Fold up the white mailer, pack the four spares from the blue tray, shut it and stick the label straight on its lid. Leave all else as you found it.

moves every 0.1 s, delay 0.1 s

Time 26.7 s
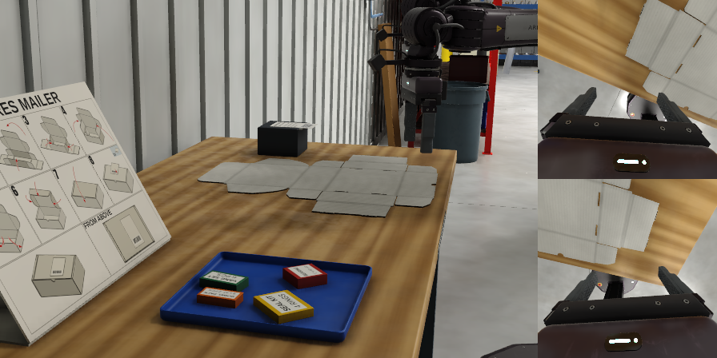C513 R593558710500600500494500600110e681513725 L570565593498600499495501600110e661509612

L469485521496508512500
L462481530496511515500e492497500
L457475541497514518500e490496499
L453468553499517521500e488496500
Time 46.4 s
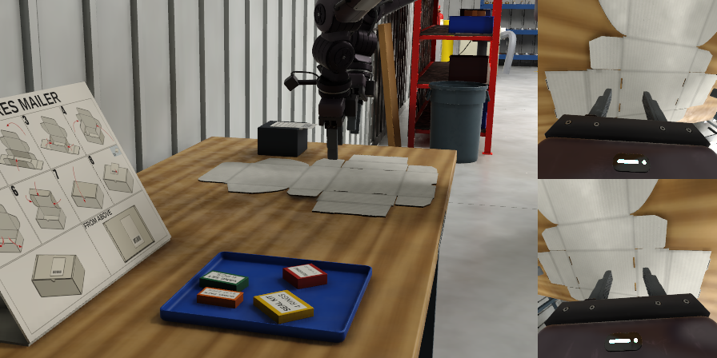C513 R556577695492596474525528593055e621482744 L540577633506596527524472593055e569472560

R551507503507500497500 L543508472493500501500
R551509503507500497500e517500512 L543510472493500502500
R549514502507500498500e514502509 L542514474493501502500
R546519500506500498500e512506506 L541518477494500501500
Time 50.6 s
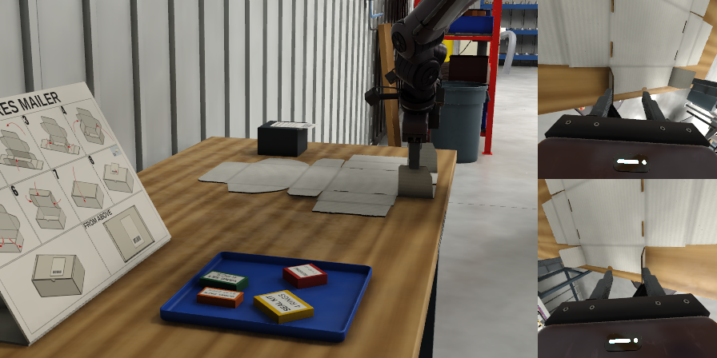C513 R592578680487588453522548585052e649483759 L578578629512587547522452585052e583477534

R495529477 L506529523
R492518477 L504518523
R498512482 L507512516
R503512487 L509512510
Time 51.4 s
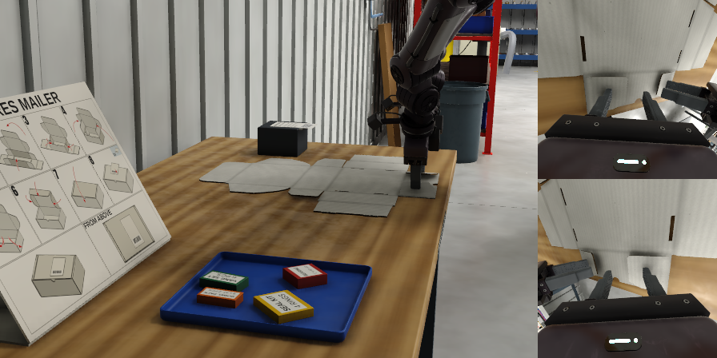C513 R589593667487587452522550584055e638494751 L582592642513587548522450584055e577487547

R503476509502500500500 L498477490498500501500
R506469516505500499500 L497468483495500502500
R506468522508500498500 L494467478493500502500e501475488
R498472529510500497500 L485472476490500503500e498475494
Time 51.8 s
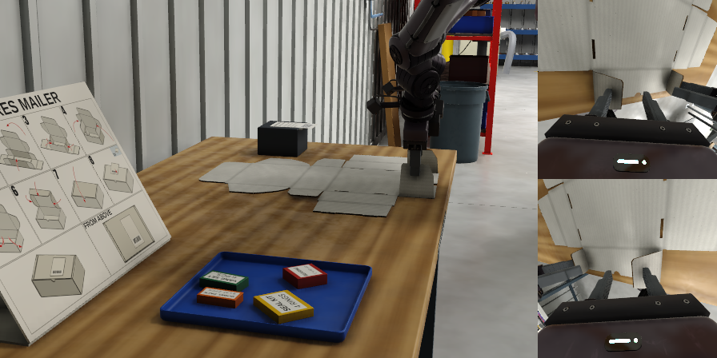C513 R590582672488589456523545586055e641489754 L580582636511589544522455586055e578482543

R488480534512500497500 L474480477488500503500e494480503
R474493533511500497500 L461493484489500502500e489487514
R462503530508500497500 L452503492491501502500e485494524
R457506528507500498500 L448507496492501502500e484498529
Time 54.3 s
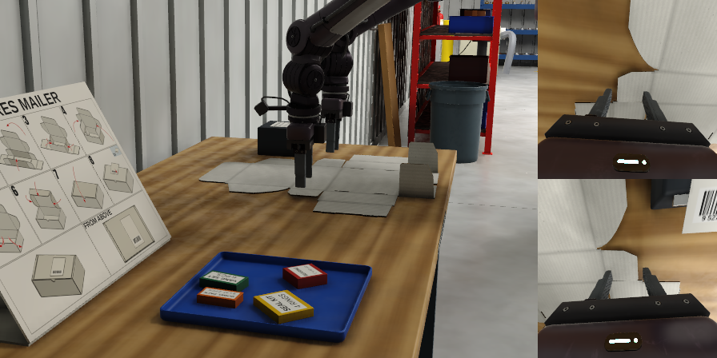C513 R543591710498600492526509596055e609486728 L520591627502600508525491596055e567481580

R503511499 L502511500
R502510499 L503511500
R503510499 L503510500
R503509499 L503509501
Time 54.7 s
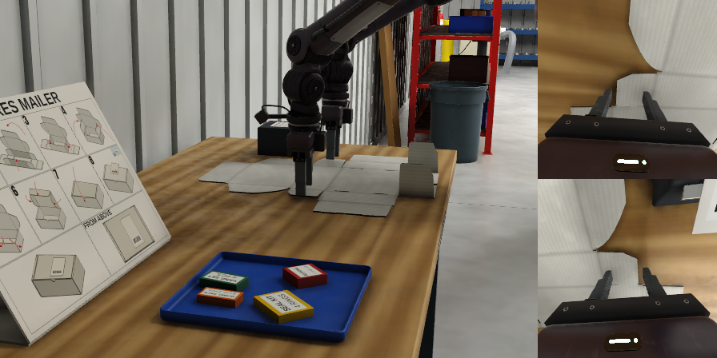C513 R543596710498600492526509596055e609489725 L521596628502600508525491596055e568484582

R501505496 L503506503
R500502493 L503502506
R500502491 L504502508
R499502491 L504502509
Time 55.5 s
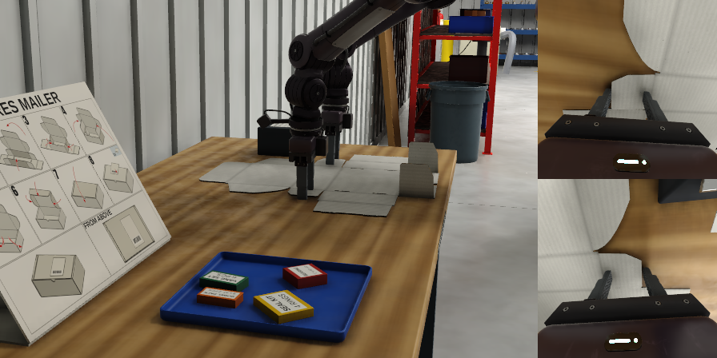C513 R543599708498600494526507596056e608490722 L522599630502600507525493597056e568486586

R501492494497500501500 L502491502502500500500
R501487494495500502500 L503487503504500499500
R500483493491499503500 L504484505508500498500
R500480492488499503500e506492515 L504480507513500497500
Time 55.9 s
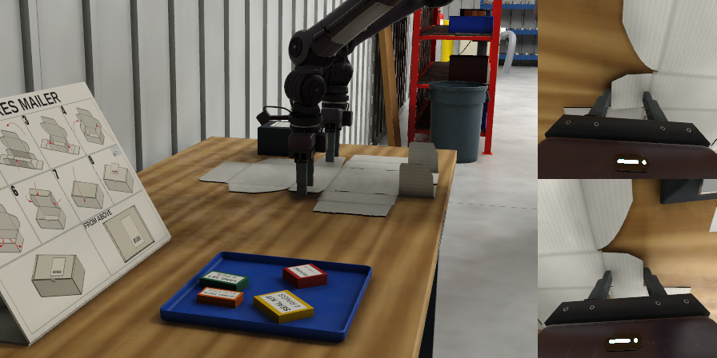C513 R543596707497600491526510596056e609489725 L522596630503600509525491596057e567483583

R499478489485500504500e508493517 L504478510515500496500
R499478487484500504500 L504478511516501496500
R498479486484500504500 L505480513516501496500
R498482486486500504500 L505482513514500496500
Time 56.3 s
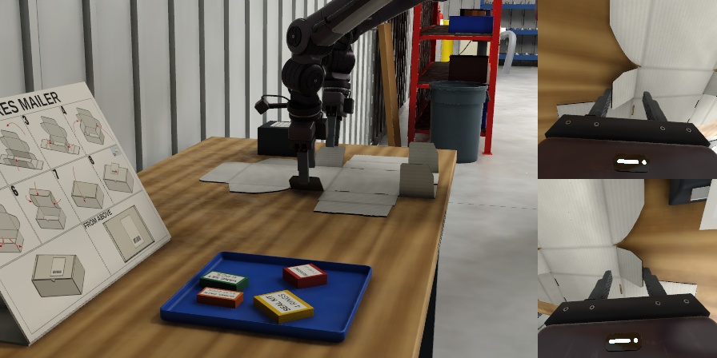C513 R542587704492595471525530592055e614486734 L523587634508595529524470592056e567480572

R497487484487500504500 L506487516513500497500
R497493481489500503500 L506492518511500497500
R496499478493500501500 L507499520506500498500
R495503476 L507503523
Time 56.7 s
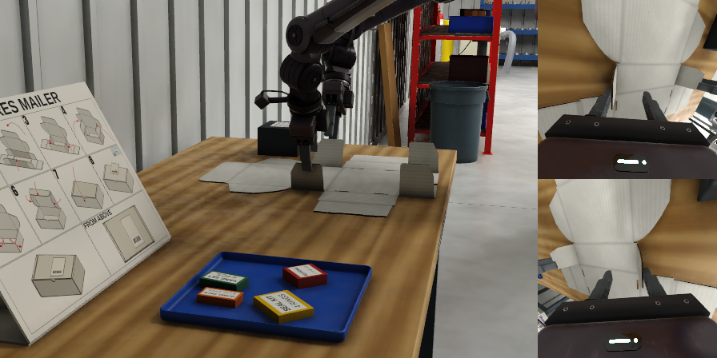C513 R540582697487588454523548585055e617487738 L525582640513588546522452585056e568482567

R495507477 L507508523
R496510478 L507510522
R497513481500500501500 L507513519
R498515484 L506515515
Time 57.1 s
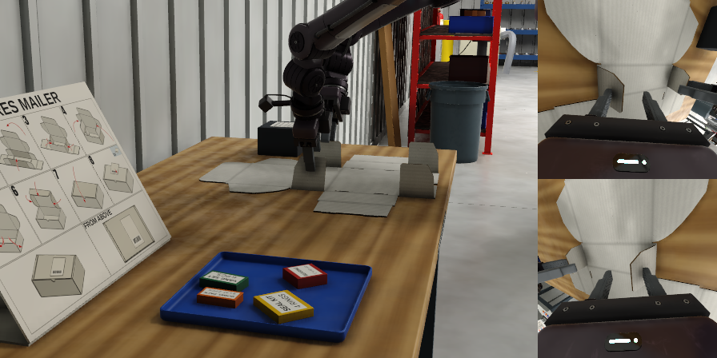C513 R537585687487587452523550584055e613490731 L527585650513587548522451584056e568485574

R499515488 L504514511
R499513492 L504513507
R500510496 L503510504
L502505501
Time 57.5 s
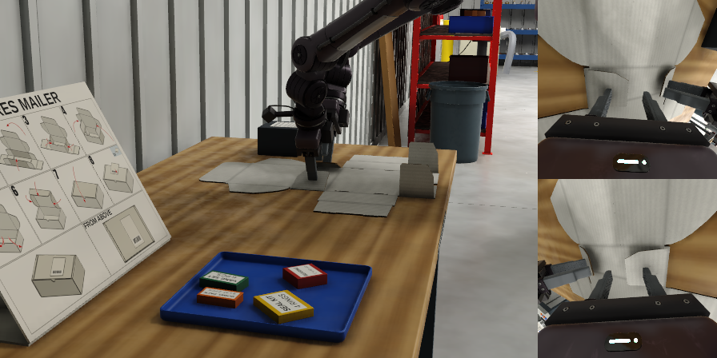C513 R536592682487587452522550584055e611494725 L529591656513587548522451584055e569490580

R503490503501500500500 L501490496e497492497
R504476509502500500500e501485515 L499476490499500500500
R506467518505500499500 L496467481495499502500
R510466524508500498500 L496466475492500503500
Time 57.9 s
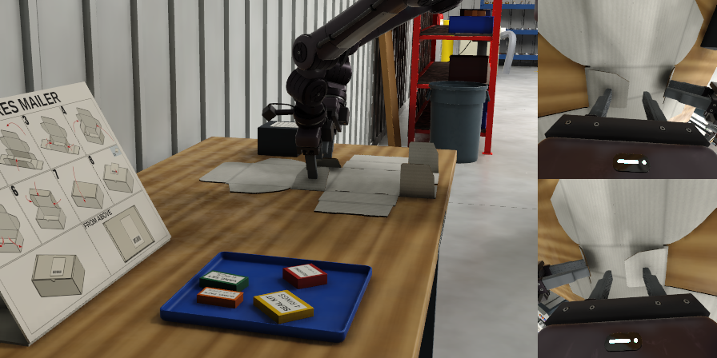C513 R536588683487587453523549584055e612492728 L528588654513587547522451584055e568486577

R516472532511500497500 L498472464489500503500
R522481539512500496500 L500481455487500503500
R529494541512500496500 L505494450488500502500
R534504542511500497500e514491519 L509504448489500502500e503490479
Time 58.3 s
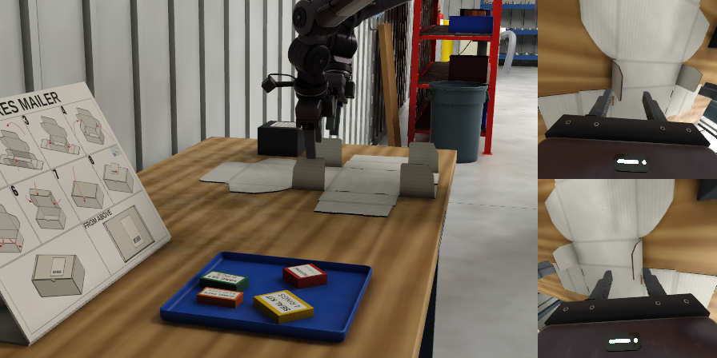C513 R542576697491594467525534591055e616482738 L527576639508594533524466591055e567476567

R537510541511500497500e517492519 L512510447489500503500e505492480
R538511538511500497500 L515512448489500503500
R540516532508499497500 L519516452491500502500
R540521525506499498500 L522520458494500501500
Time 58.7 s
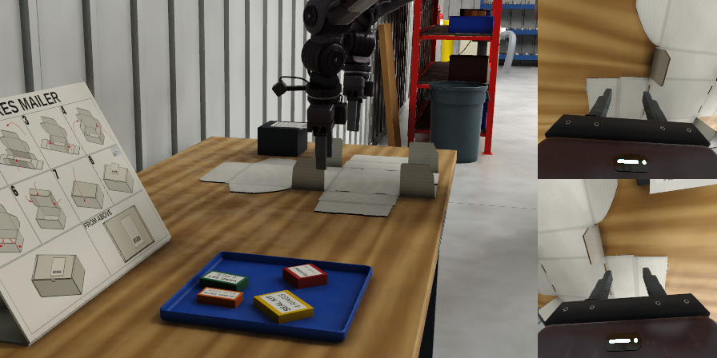C513 R558580715495599484526517595055e625479748 L531580616504599517525483595055e570472555

R539523519505500499500 L524523464496500501500
R535522514503500499500 L523523471496501501500
R521514508 L516514483
R507504502501500500500
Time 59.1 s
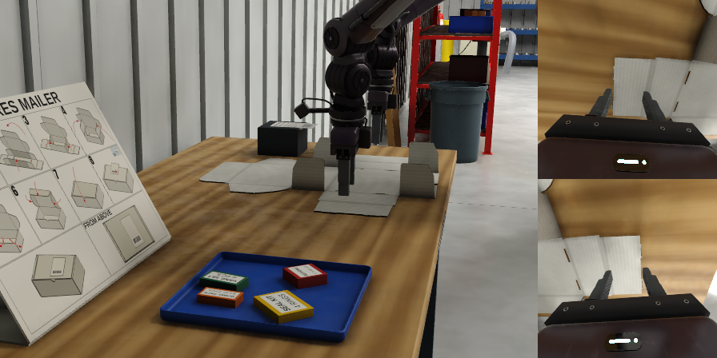C513 R574590724498600491525509596055e635481754 L541590600502600509525491596055e575475546

hold
L500500499
hold
hold
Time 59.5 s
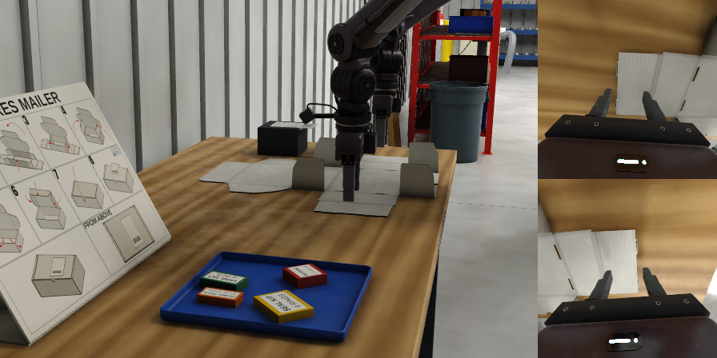C513 R576591725498600492525508596055e636482754 L542591598502600508526491596055e575475545

L502498500
R501498500
hold
hold
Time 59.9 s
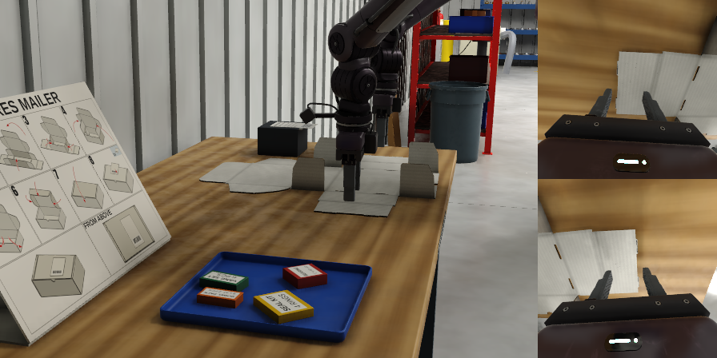C513 R576591725498600492525509596055e636482754 L542591598502600508526491596055e575475545

hold
R501509499501500500500 L502509500499499500500e495504510
R501519499503500499500 L503518500497499501500e494508514
R501520498 L503520502e494511515
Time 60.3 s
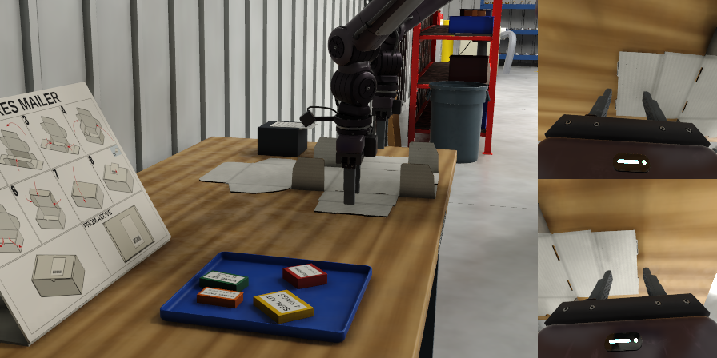C513 R576594724498600493525507596055e636482754 L542594598502600507525493597055e575475546

R500515497 L502515503
R501508496 L503508504
R500501495 L503501505
R500501493 L504501507
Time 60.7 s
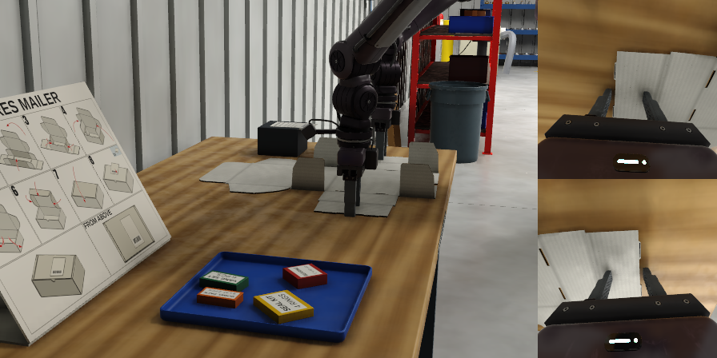C513 R576599724499600495526505597056e633486751 L543599599501600505525495597056e573479550

R499501492 L503501507
R499500493 L503500506
L502499505
R500498495 L502497504
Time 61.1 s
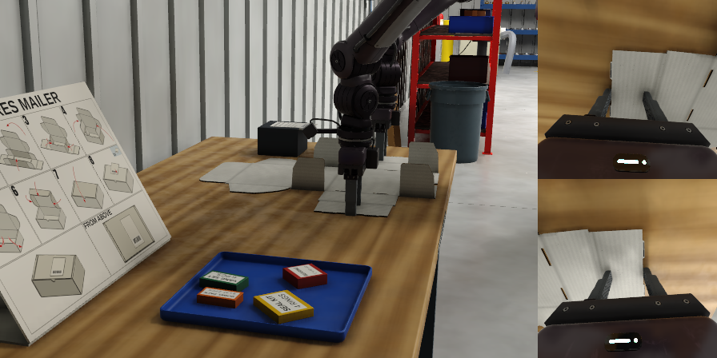C513 R575599722499600496526504597056e632486750 L543599601501600504525496597057e573479551

R500495495498500501500 L502495504
R499490495e498494501 L502491504502500500500
R499487494497500501500 L502487505503500499500
R499485493496499501500 L503484506504500499500
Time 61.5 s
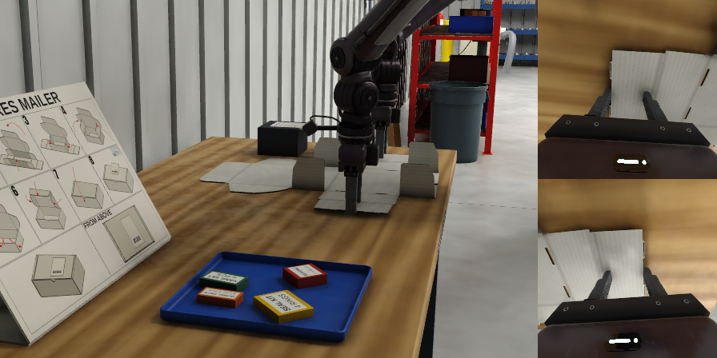C513 R575597722499600495526505596057e632485751 L543597601501600505525495597057e573478550

R498483492494499502500 L503483508506500499500
R498481489492500503500 L503481511508501498500
R498480487491500503500 L503480513510501498500
R497481486490499503500 L504481515511500498500
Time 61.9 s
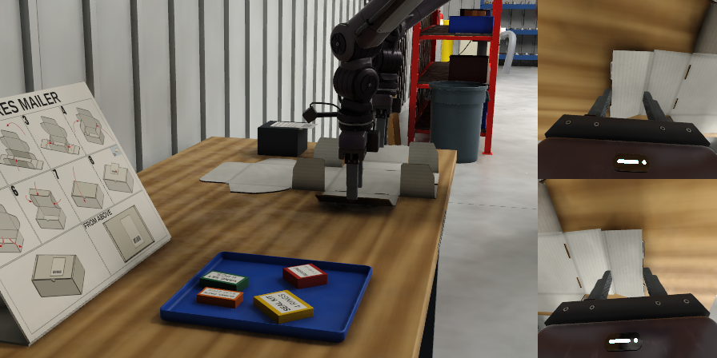C513 R575589720496599488526513596057e635482754 L544589603503599512525487596058e575475546

R496482484489499503500 L505483516511500497500
R496485482490500502500 L505485518510501497500
R495488480491500502500 L506488520509501498500e500497499
R495492479493500502500 L506492521507500499500
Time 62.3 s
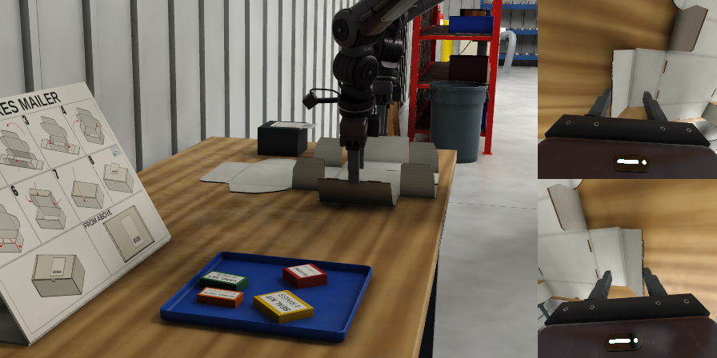C513 R574583716494597477525524594057e639480756 L545583607506597523524476594057e578473541

R495496478495499502500 L506496522505500499500
R495501479496499501500 L506501522
R496505483e491502495 L505505517
R500510498499500500500 L501510502501501499500
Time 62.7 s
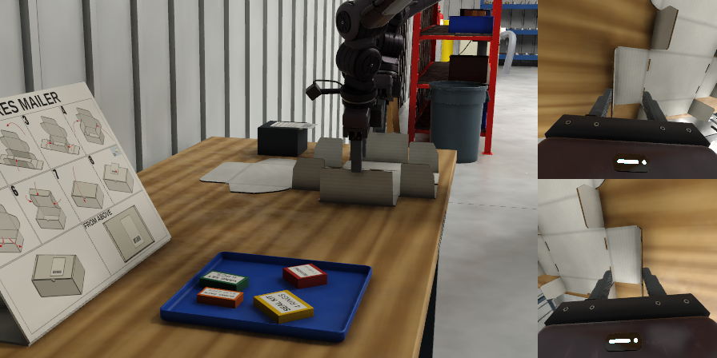C513 R572579708492596472524530592055e638480756 L547578616507596528524471593055e576472542

R504514514501500499500 L497514485500500500500
R506518521503500499500 L495518478498500501500
R506520520504500499500 L495520479496500501500
R506516520505500499500 L495517480495500501500
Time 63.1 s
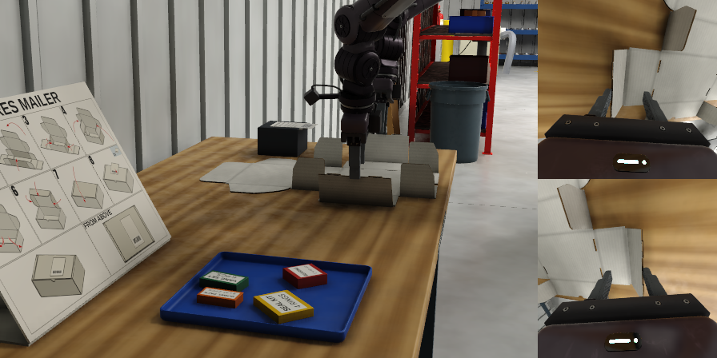C513 R573581713493597476525525594056e638479756 L546581610506597524524475594057e577473542

R506508519506500499500 L496508480494501502500
R505487511506500499500 L499487488494500502500e498489501
R502468497506500499500 L504468502494500502500
R498466480505500499500 L508466519495500502500
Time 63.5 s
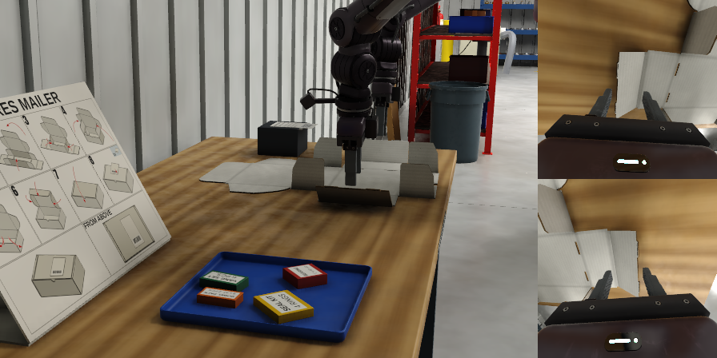C513 R574581721496599486525514596055e638479756 L543581603504599513525486596055e577472542

R494475470504500499500 L509474529496500501500
R494486479503500499500 L505487521
L501497507499500500500
hold
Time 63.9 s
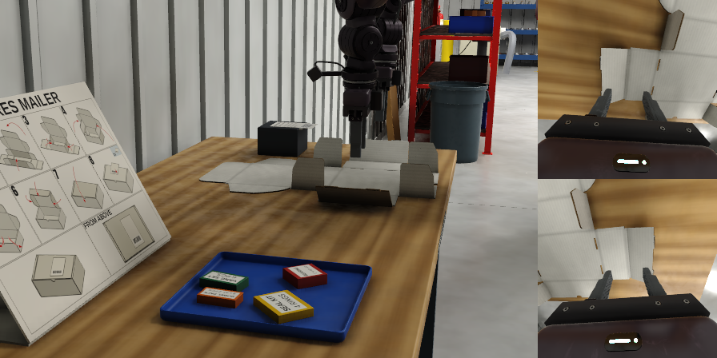C513 R573572712497600492525509596055e633476754 L546572611502600509525491596055e574468547

hold
R502499499
L502499500
hold
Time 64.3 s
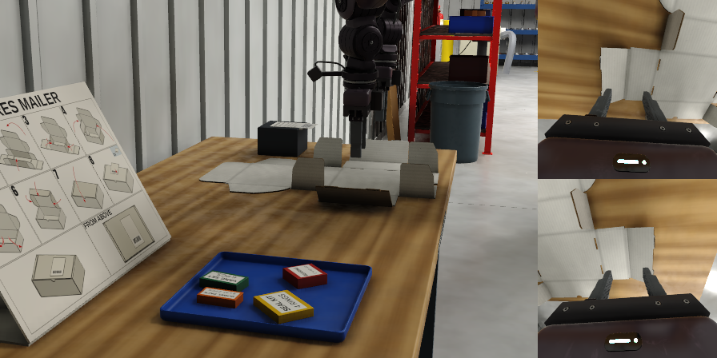C513 R573572712498600492526509596055e633476754 L546572611502600508525491596055e574468547

R500501499
hold
hold
R502499500
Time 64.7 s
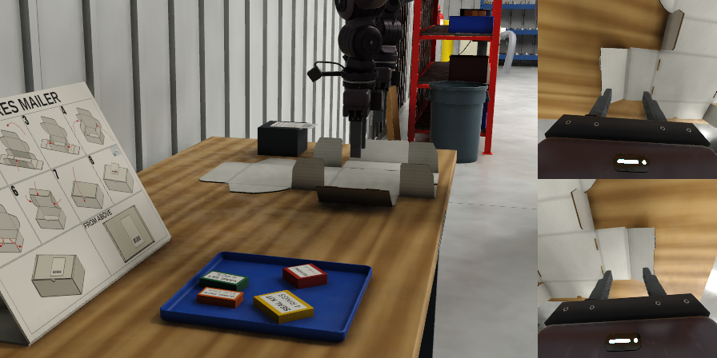C513 R572573711498600492525509596055e632476754 L546572611502600508525491596055e574468547

hold
R500500495499496501535 L509501503500500504475
R496500485499489503500e491498495 L523503509501500511500
R495500478499485504500 L533503512502499516500e505503492
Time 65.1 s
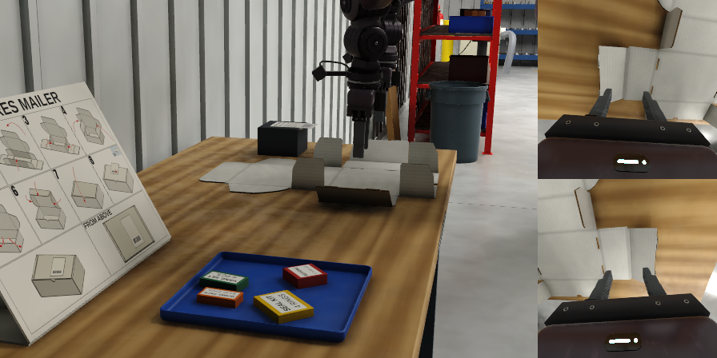C513 R572573710497600491521510597055e632476754 L549573613497600508525492596055e574468546

R495500475499484505500 L536502513502499517500
R495500475499483505500 L536502514502500517500
R494501477498483505500 L537504514502499517500e499522506
R494501477498484504500 L536503514502499517500e500531508
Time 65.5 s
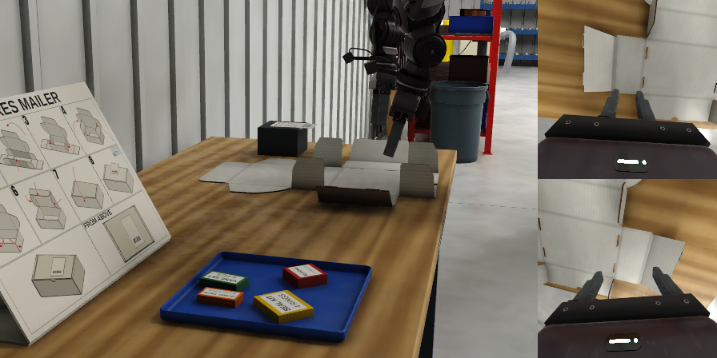C513 R569573699493599488495512599090e628476751 L564574618472595511526496597030e575471544

R494501477499484504500 L535502514502500517500e502538511
R494500476499484505500 L532507513502500516500e504540512
R495500476498484505500 L526516510502499513500e501529514
R495500476498484505500 L516523505501499508500e494510520
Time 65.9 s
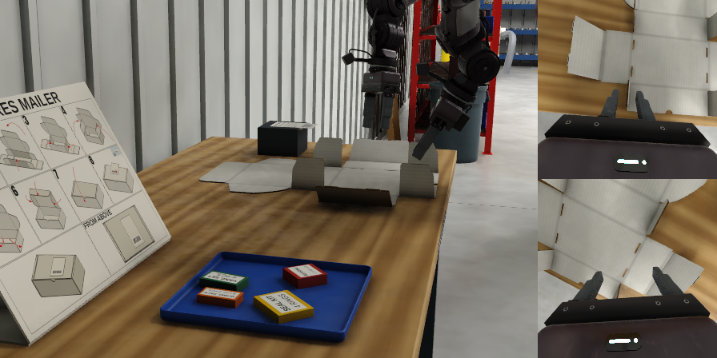C513 R566574689490598483469513594090e624476747 L579577625450586514526499597030e576487549

R495501476498483504500 L506527502e489498522
R494502477499483504500 L500522501e491496517
R495504478499484505500 L499510500e496497508
R496506479498484505500 Le499498501
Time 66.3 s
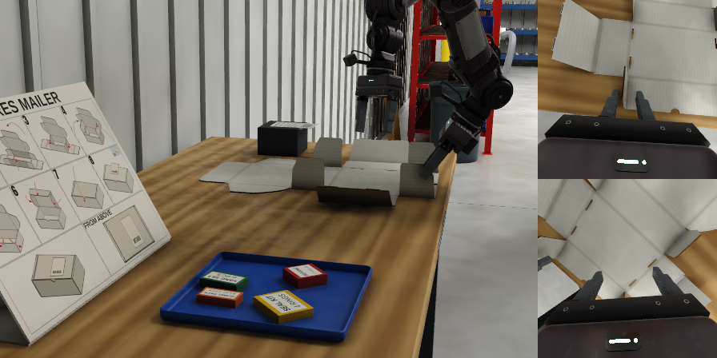C513 R563575678488597478445512583090e619477743 L582587625446583514525500597030e574489557

R497509482498484505500 L502499499
R498513484499484505500
R498517485499484505500
R497518486498484504500
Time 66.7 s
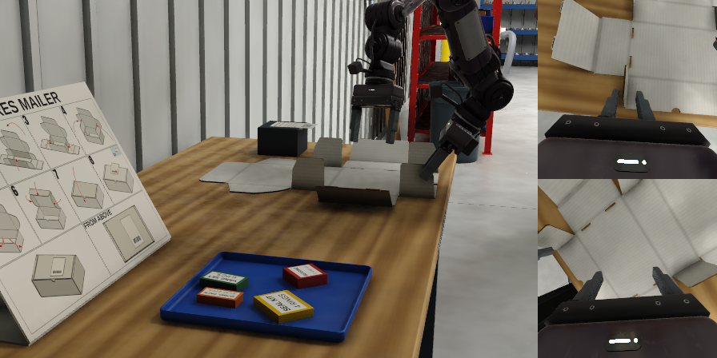C513 R561580670487595473426509566090e616479739 L582587625446583514525500597030e573489557

R497518487498484504500
R498519487498484505500
R499519487499484505500
R499518486499484505500e490507483
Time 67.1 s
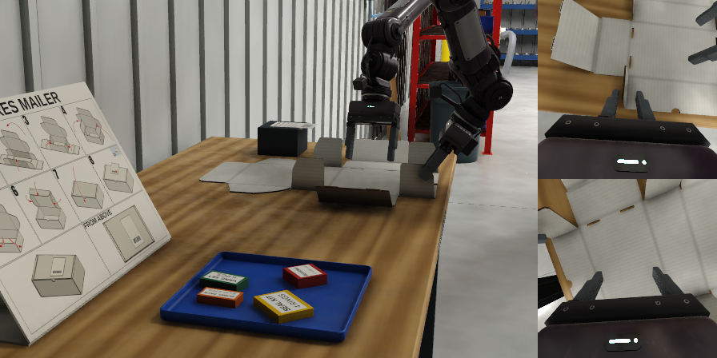C513 R560589665489594467411505545090e613483734 L582588625446583514525500597030e573489557

R498518487499484505500
R498515490499487504500
R501511496
R502507500
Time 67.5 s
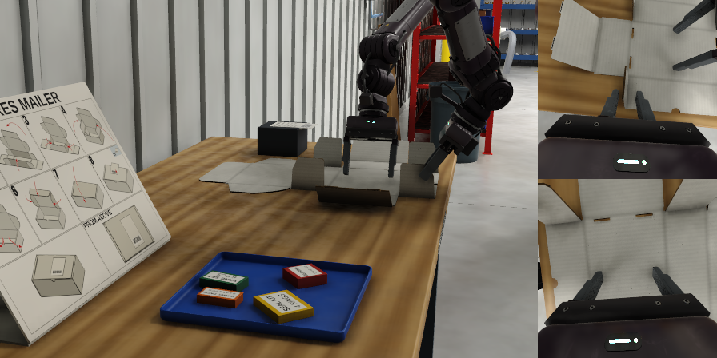C513 R558596659490593464403500526090e609487727 L582588625446583514525499597030e573489557

R501506501
R501505500
R501508500500500500500
R501509500
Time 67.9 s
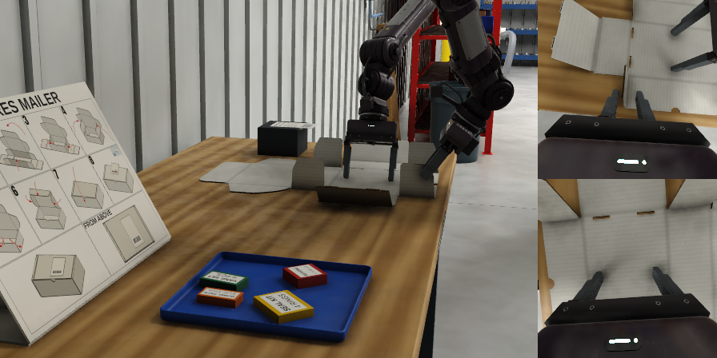C513 R559598660490593464403500526090e609488726 L582587625446583514525500597030e573489557

hold
hold
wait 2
L499500500
L498500500
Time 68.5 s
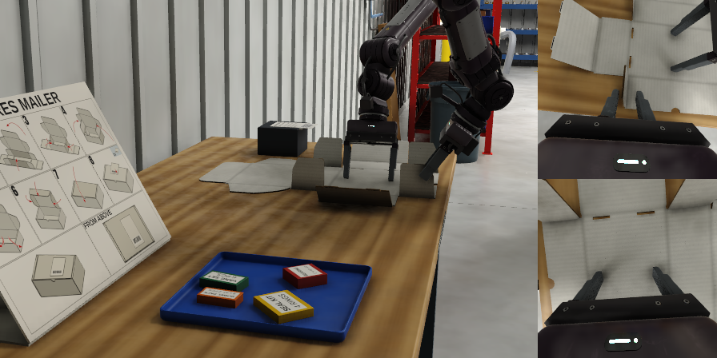C513 R559598660490593463403500526090e609488726 L582587625446583514525500597030e573489557

hold
hold
R501509500
L500500500500500500470
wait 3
